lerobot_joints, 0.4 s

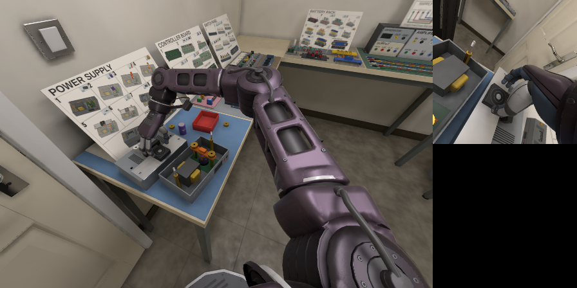R joints 99 29 -107 68 139 -76 -85, 524 -69 99, 0 0 -100, -42 91 0, 50, tips 13 8 104, 20 70 105, 5 70 105, -9 35 48, -18 34 43. Torso joints 601. Base. Head -31 46. Camera 121 -43 483, 60 -36 -72, -51 -86 0
{"j1.pos": 99.2, "j2.pos": 28.7, "j3.pos": -106.8, "j4.pos": 68.2, "j5.pos": 139.4, "j6.pos": -75.8, "j7.pos": -84.7, "grip.pos": 62, "thumb_x.pos": 12.6, "thumb_y.pos": 7.9, "thumb_z.pos": 104.5, "index_x.pos": 20.1, "index_y.pos": 70.2, "index_z.pos": 105.2, "middle_x.pos": 5.5, "middle_y.pos": 70.4, "middle_z.pos": 105.3, "ring_x.pos": -8.8, "ring_y.pos": 35.3, "ring_z.pos": 47.5, "little_x.pos": -18.5, "little_y.pos": 34.4, "little_z.pos": 43.2, "t1.pos": 600.9, "forward.pos": 0.0, "left.pos": 0.0, "turn_left.pos": 0.0, "pan.pos": -30.8, "tilt.pos": 45.7}

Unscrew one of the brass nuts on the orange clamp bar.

{"j1.pos": 108.3, "j2.pos": 40.8, "j3.pos": -115.6, "j4.pos": 89.6, "j5.pos": 134.7, "j6.pos": -52.3, "j7.pos": -55.6, "grip.pos": 61, "thumb_x.pos": 12.6, "thumb_y.pos": 8.1, "thumb_z.pos": 104.5, "index_x.pos": 20.1, "index_y.pos": 70.2, "index_z.pos": 105.2, "middle_x.pos": 5.5, "middle_y.pos": 69.3, "middle_z.pos": 105.3, "ring_x.pos": -8.8, "ring_y.pos": 34.3, "ring_z.pos": 52.0, "little_x.pos": -17.9, "little_y.pos": 32.8, "little_z.pos": 47.3, "t1.pos": 600.3, "forward.pos": 0.0, "left.pos": 0.0, "turn_left.pos": 0.0, "pan.pos": -30.8, "tilt.pos": 45.7}
